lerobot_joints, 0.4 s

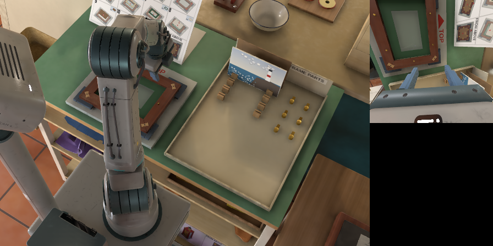R joints -38 16 -17 121 -1 30 -66, 490 161 183, 25 0 -97, 97 -1 25, 65. Torso joints 581. Base. Camera -280 -302 1319, 47 23 -85, 49 -87 4
{"j1.pos": -38.0, "j2.pos": 16.3, "j3.pos": -17.0, "j4.pos": 120.7, "j5.pos": -1.0, "j6.pos": 30.2, "j7.pos": -66.2, "grip.pos": 59, "t1.pos": 580.7, "forward.pos": 0.0, "left.pos": 0.0, "turn_left.pos": 0.0}

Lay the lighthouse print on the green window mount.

{"j1.pos": -19.2, "j2.pos": 24.7, "j3.pos": -13.3, "j4.pos": 106.5, "j5.pos": 7.0, "j6.pos": 40.3, "j7.pos": -86.6, "grip.pos": 21, "t1.pos": 580.8, "forward.pos": 0.0, "left.pos": 0.1, "turn_left.pos": 0.0}
